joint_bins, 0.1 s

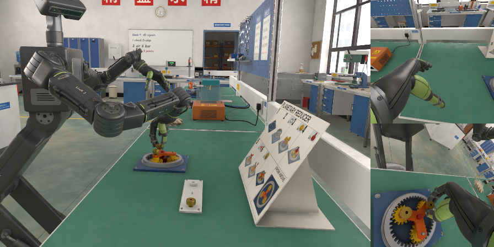R joints 56 33 -54 85 98 -97 -81, 434 -131 69, 0 0 -100, -61 79 0, 22, tips 16 27 124, 24 63 126, 6 65 125, -10 40 66, -21 40 59. L joints 22 69 0 127 74 -73 63, 438 274 253, 12 -53 -84, -98 -21 -1, 96, tips 15 12 123, 21 -106 124, 4 -106 125, -13 -107 122, -28 -104 102. Torso joints 403. Base. Camera 399 -1332 399, 11 97 -20, 99 -11 2

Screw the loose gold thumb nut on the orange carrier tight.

119 138 134 145 119 150 165 11 129 130 127 127 127 127 128 127 127 128 128 127 128 128 127 128 128 128 128 128 128 128 255 128 128 128 128 128 128 128 128 128 128 128 128 128 128 128 128 128 128 128
